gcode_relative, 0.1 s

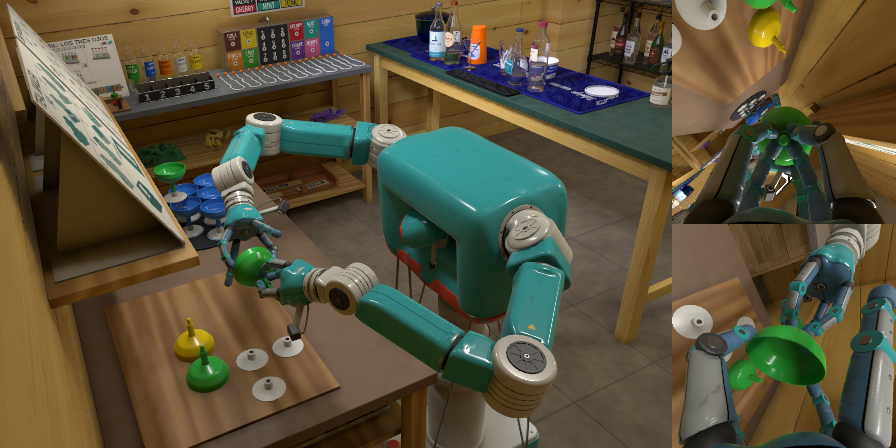R 530 10 217, 16 85 -51, 88 11 46, 82, tips 0 -48 123, 96 0 108, 0 48 123, -94 0 111. L 523 66 211, 42 -86 -30, 90 44 -1, 10, tips 0 13 122, 12 0 123, 0 -11 122, -11 0 122. Base. Camera 802 993 871, -37 -79 -49, -89 45 -5

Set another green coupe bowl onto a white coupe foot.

T1 G91 G1 X0.0 Y0.0 Z0.0 A0.0 B0.0 C0.0 S65.7
T1 M100 (thumb) 0.0 -10.3 0.1
T1 M100 (middle) 0.0 -5.6 0.0
T2 G91 G1 X0.0 Y0.0 Z0.0 A0.0 B0.0 C0.0 S0.0
